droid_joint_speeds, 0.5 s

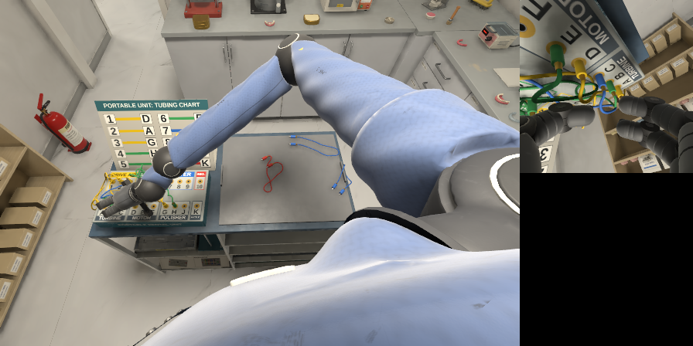R joints 72 17 -114 108 -12 -46 34, 662 252 127, 48 56 -67, -46 81 35, 25, tips 0 -25 158, 15 23 160, -15 23 160. Torso joints 924. Base. Head -25 58. Camera 120 -33 904, 47 -22 -85, -43 -90 0

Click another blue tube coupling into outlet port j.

[0.04, 0.21, 0.05, 0.19, -0.19, 0.03, 0.22, 0.84, 0.000, 0.000, 0.000, 0.000, 0.000, 0.000, 0.000, 0.000, 0.000, 0.000, 0.000, 0.000, 0.000, 0.00, 0.00]
